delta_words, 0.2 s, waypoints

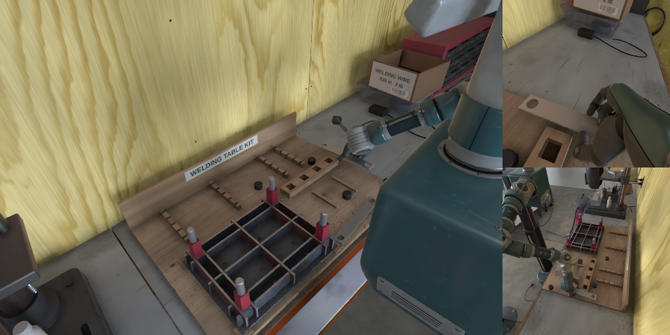R 311 696 927, -29 89 34, 76 0 65, 16, tips 17 25 108, 17 66 108, 7 45 63, -10 42 56, -22 42 51. Base. Camera 749, -4 62 79, 100 6 0

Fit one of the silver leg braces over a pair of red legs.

R up 15 tipaway 2 ccw 1 tipleft 1 close 15t501510496i502489495m500500500r500499501l501500500 B500500500
